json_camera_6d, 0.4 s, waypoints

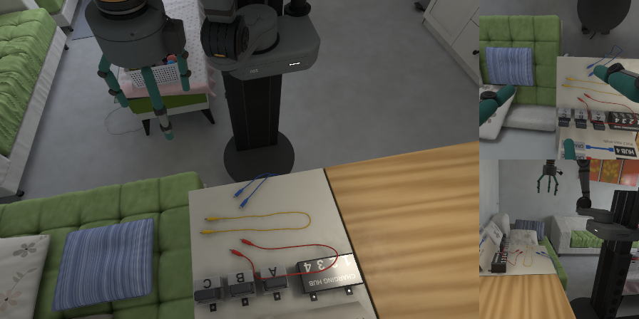R -155 -99 499, -3 51 86, 61 -67 42, 128. Base. Camera 1582, -9 -50 -86
{"arm": {"position": [-0.155, -0.099, 0.499], "rotation": [-0.790, -0.537, 0.295, 0.613, -0.671, 0.417], "gripper": 0.128}, "base": [0.000, 0.000, 0.000]}

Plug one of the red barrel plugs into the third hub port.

{"arm": {"position": [-0.153, -0.095, 0.499], "rotation": [-0.790, -0.538, 0.295, 0.612, -0.672, 0.417], "gripper": 0.088}, "base": [0.000, 0.000, 0.000]}
